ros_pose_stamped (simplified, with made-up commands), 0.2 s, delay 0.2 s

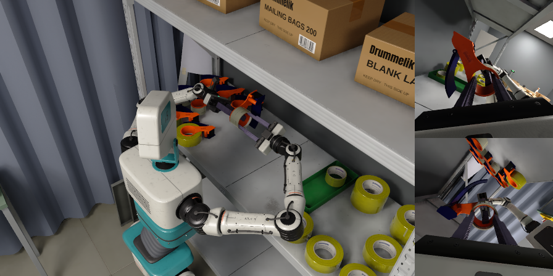R 451 -37 283, 0 100 0, -82 0 -57, 55. L 451 3 282, 1 -100 0, -82 -1 58, 44. Base. Camera -441 -936 1301, 46 60 -66, 78 -63 -3
right_pose: {position: {x: 0.4508, y: -0.0370, z: 0.2826}, orientation: {x: -0.627, y: 0.326, z: 0.327, w: 0.627}}
right_gripper: {position: 0.0548}
left_pose: {position: {x: 0.4506, y: 0.0025, z: 0.2816}, orientation: {x: 0.630, y: -0.324, z: 0.326, w: 0.626}}
left_gripper: {position: 0.0441}
base: {forward: 0.0000, left: 0.0000, turn_left: 0.000}

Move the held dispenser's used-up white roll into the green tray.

right_pose: {position: {x: 0.4574, y: -0.0616, z: 0.2851}, orientation: {x: -0.622, y: 0.331, z: 0.320, w: 0.633}}
right_gripper: {position: 0.0676}
left_pose: {position: {x: 0.4561, y: 0.0155, z: 0.2841}, orientation: {x: 0.633, y: -0.319, z: 0.332, w: 0.623}}
left_gripper: {position: 0.0581}
base: {forward: 0.0000, left: 0.0001, turn_left: 0.000}
